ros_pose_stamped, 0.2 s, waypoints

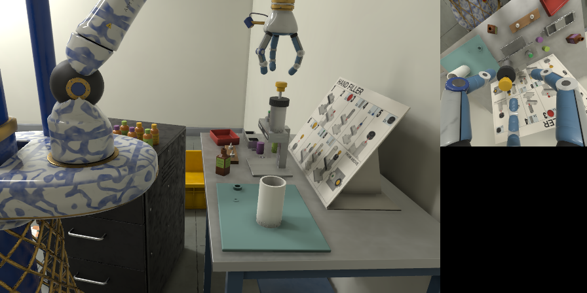R 548 151 1109, 1 2 -100, 87 49 1, 69, tips 0 -43 147, 37 21 147, -37 21 147. Base. Camera 296 -801 1234, 11 93 -35, 99 -9 5
pose: {position: {x: 0.5478, y: 0.1511, z: 1.1093}, orientation: {x: -0.504, y: -0.863, z: -0.008, w: 0.001}}
gripper: {position: 0.0687}
thumb: {thumb_x: 0.0000, thumb_y: -0.0427, thumb_z: 0.1468}
index: {index_x: 0.0366, index_y: 0.0211, index_z: 0.1467}
middle: {middle_x: -0.0365, middle_y: 0.0211, middle_z: 0.1466}
base: {forward: 0.0000, left: 0.0000, turn_left: 0.000}

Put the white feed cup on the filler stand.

pose: {position: {x: 0.5357, y: 0.0922, z: 1.1114}, orientation: {x: -0.504, y: -0.864, z: -0.004, w: 0.003}}
gripper: {position: 0.0712}
thumb: {thumb_x: 0.0000, thumb_y: -0.0434, thumb_z: 0.1468}
index: {index_x: 0.0370, index_y: 0.0213, index_z: 0.1467}
middle: {middle_x: -0.0379, middle_y: 0.0218, middle_z: 0.1465}
base: {forward: 0.0001, left: -0.0001, turn_left: 0.000}
